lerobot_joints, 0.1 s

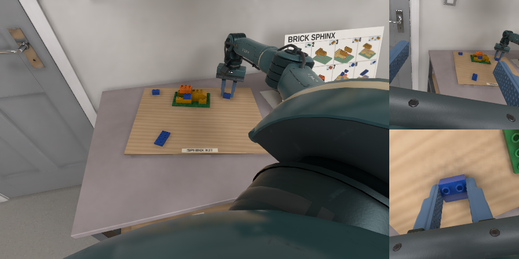R joints 67 58 -67 34 -96 87 -147, 465 -614 28, -5 9 -99, 87 50 1, 30. L joints 31 40 42 142 -75 88 7, 310 242 435, 65 -76 -7, -76 -65 -5, 110. Torso joints 365. Base. Head -44 47. Camera 87 -55 493, 50 -47 -73, -69 -72 0
{"right_j1.pos": 67.4, "right_j2.pos": 58.3, "right_j3.pos": -67.1, "right_j4.pos": 33.5, "right_j5.pos": -95.7, "right_j6.pos": 86.9, "right_j7.pos": -147.0, "right_grip.pos": 28, "left_j1.pos": 30.7, "left_j2.pos": 40.1, "left_j3.pos": 42.5, "left_j4.pos": 141.8, "left_j5.pos": -75.2, "left_j6.pos": 87.8, "left_j7.pos": 6.6, "left_grip.pos": 100, "t1.pos": 365.2, "forward.pos": 0.0, "left.pos": 0.0, "turn_left.pos": 0.0, "pan.pos": -43.7, "tilt.pos": 46.6}

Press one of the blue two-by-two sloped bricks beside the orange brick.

{"right_j1.pos": 68.5, "right_j2.pos": 59.6, "right_j3.pos": -67.1, "right_j4.pos": 35.6, "right_j5.pos": -95.9, "right_j6.pos": 88.4, "right_j7.pos": -145.5, "right_grip.pos": 20, "left_j1.pos": 30.7, "left_j2.pos": 40.1, "left_j3.pos": 42.6, "left_j4.pos": 141.8, "left_j5.pos": -75.1, "left_j6.pos": 87.8, "left_j7.pos": 6.6, "left_grip.pos": 100, "t1.pos": 365.2, "forward.pos": -0.2, "left.pos": 0.1, "turn_left.pos": 0.0, "pan.pos": -43.6, "tilt.pos": 46.5}
